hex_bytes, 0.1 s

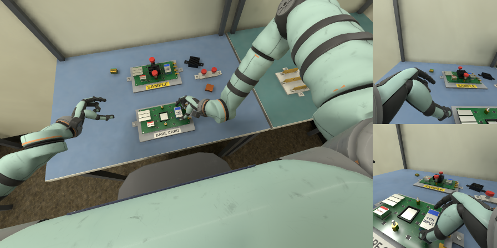R -21 575 300, -64 74 -18, -26 1 97, 39, tips 13 4 104, 12 74 106, 5 37 62. L -267 479 259, 65 65 40, 53 0 -85, 42, tips 13 -2 104, 13 -77 105, 5 -36 62. Base. Head -14 63. Camera 610, 2 92 39, 100 -2 0

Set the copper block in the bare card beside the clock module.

8247FE7D68008008008508008008008008008008008008008008008008008008007AD800800800800800800800800800800800800800800
